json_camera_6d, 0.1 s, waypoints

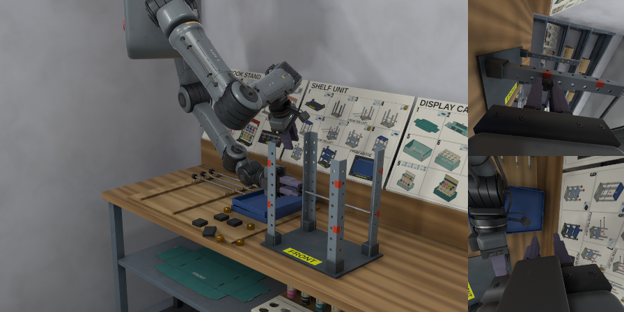R 180 -46 1969, 29 71 64, 48 -69 55, 30. L 191 98 1862, 66 20 -72, -1 -96 -28, 18. Base. Camera 754, -1 -96 -28
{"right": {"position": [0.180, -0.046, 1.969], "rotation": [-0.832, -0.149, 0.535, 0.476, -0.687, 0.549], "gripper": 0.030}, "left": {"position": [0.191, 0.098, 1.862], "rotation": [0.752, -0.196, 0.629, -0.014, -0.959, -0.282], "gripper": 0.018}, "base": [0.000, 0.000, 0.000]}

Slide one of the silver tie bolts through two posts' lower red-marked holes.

{"right": {"position": [0.180, -0.045, 1.968], "rotation": [-0.831, -0.148, 0.536, 0.477, -0.685, 0.551], "gripper": 0.030}, "left": {"position": [0.194, 0.098, 1.859], "rotation": [0.753, -0.190, 0.630, -0.006, -0.959, -0.282], "gripper": 0.000}, "base": [0.000, 0.000, 0.000]}
